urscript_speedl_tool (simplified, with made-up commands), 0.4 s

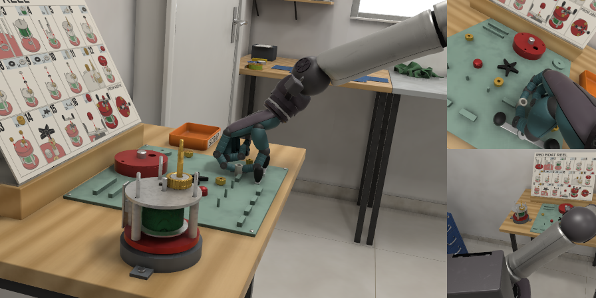R 56 336 930, -5 95 -30, -99 0 16, 3, tips 18 33 106, 18 58 108, 6 44 66, -10 41 58, -21 40 53. Base. Camera 339, 3 29 96, 100 -8 0

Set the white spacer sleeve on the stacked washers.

speedl(in_tool([0.021, 0.000, -0.038, 0.00, 0.00, 0.00]), a=5)
rq_move(255)
set_thumb([0.000, 0.000, 0.000])
set_index([0.000, 0.000, 0.000])
set_middle([0.000, 0.003, -0.005])
set_ring([-0.002, 0.002, -0.003])
set_little([-0.001, 0.003, -0.005])
set_base([0.000, 0.000, 0.000])
